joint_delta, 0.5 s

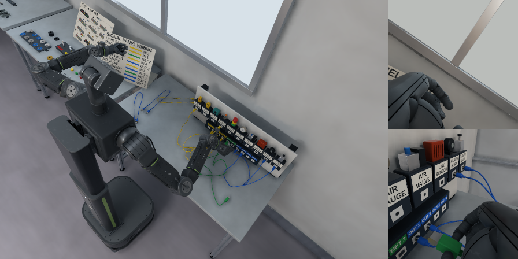R joints 15 42 -15 100 2 -76 114, 569 -414 144, 60 10 -80, 16 -99 -1, 5, tips 16 25 91, 15 47 93, 5 38 53, -9 36 47, -18 35 43. L joints -47 73 49 114 100 -19 61, 506 401 388, 55 -79 -26, -82 -57 0, 14, tips 14 -21 90, 14 -58 91, 5 -37 62, -9 -33 56, -18 -33 50. Torso joints 799. Base. Camera -280 -700 1390, 51 33 -79, 66 -74 13

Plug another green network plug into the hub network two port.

R627363404205358555570495t500511495i503488492m500500500r500500500l501500500 L501499500500502500498501t500500500i500500500m500500500r500500500l500500500 B500500500
